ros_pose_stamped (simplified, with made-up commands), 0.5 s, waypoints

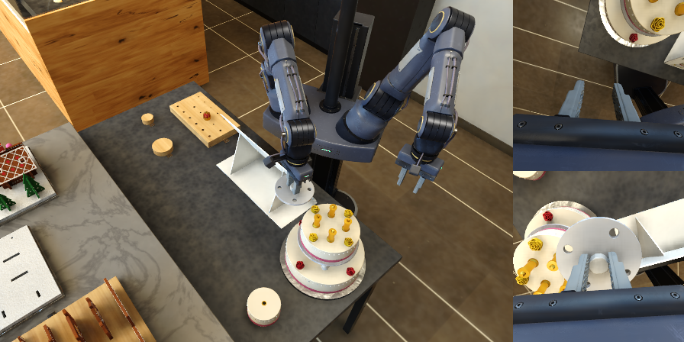R 508 48 319, -1 -1 -100, -60 -80 1, 26. L 391 360 365, 0 0 -100, -21 -98 0, 39. Base. Camera 1235 269 1235, -60 -29 -75, -43 90 0
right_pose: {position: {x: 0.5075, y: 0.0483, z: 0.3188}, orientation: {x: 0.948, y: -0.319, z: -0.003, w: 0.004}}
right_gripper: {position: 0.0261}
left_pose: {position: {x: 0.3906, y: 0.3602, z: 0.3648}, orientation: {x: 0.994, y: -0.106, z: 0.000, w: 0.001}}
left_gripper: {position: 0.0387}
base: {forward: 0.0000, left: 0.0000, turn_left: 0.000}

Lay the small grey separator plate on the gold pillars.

right_pose: {position: {x: 0.5217, y: 0.1727, z: 0.3071}, orientation: {x: 0.935, y: -0.354, z: -0.001, w: -0.002}}
right_gripper: {position: 0.0000}
left_pose: {position: {x: 0.3905, y: 0.3592, z: 0.3651}, orientation: {x: 0.995, y: -0.102, z: 0.000, w: 0.001}}
base: {forward: 0.0000, left: 0.0004, turn_left: 0.000}
